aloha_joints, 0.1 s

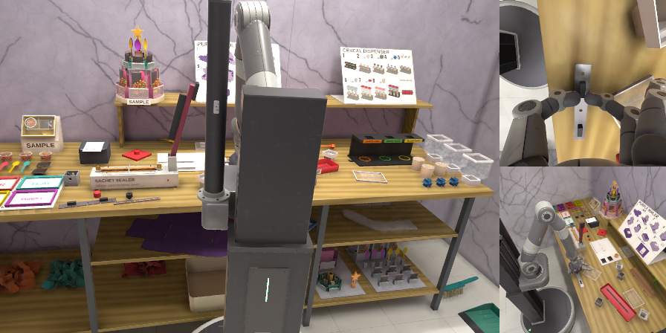R joints -19 26 -10 144 27 10 -30, 387 58 18, 6 1 -100, 99 16 7, 5, tips 0 -16 158, 30 119 162, 0 13 160, -30 121 160. Torso joints 734. Base. Camera -1008 149 739, 91 -8 -40, -6 -100 7
[-0.337, 0.445, -0.166, 2.511, 0.478, 0.167, -0.527, 0.03, 0.000, -0.016, 0.158, 0.030, 0.119, 0.162, 0.000, 0.013, 0.160, -0.030, 0.121, 0.160, 0.734, 0.000, 0.000, 0.000]

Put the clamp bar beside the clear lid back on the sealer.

[-0.339, 0.444, -0.169, 2.510, 0.476, 0.169, -0.526, 0.00, 0.000, -0.014, 0.158, 0.030, 0.124, 0.156, 0.000, 0.009, 0.159, -0.030, 0.124, 0.158, 0.734, 0.000, 0.000, 0.000]
